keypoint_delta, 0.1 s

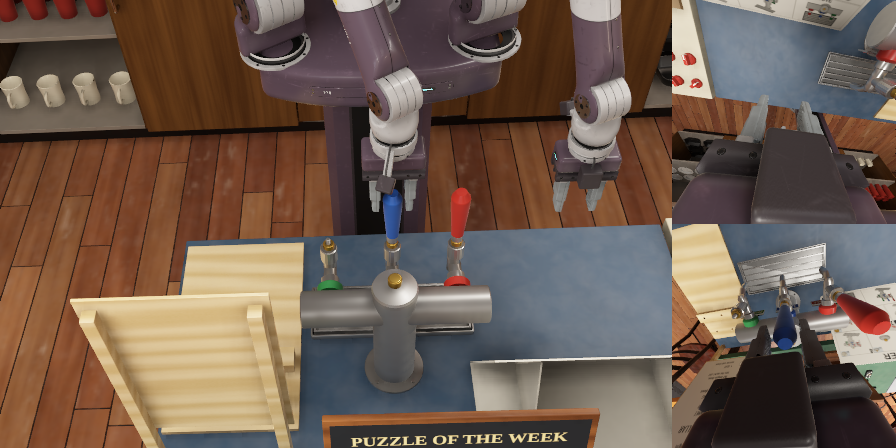R 43 956 851, -1 100 1, 100 1 1, 42. L 349 1009 883, 0 100 1, -100 0 1, 44. Base. Camera 1326, -4 76 64, 100 5 0

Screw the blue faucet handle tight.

R499500501503500486500499511 L500500500 B500500500
